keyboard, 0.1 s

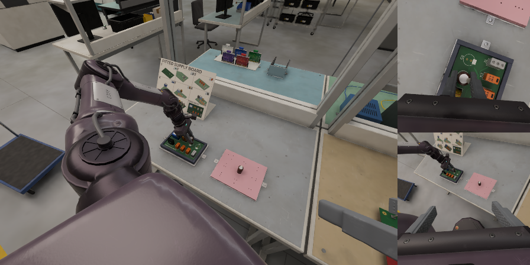R 210 210 57, -23 74 64, 97 22 9, 110. L -43 677 549, 40 91 -11, -26 0 -96, 23. Base. Camera 741, 0 75 66, 100 0 0

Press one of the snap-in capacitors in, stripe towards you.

L> f1 w1 x23
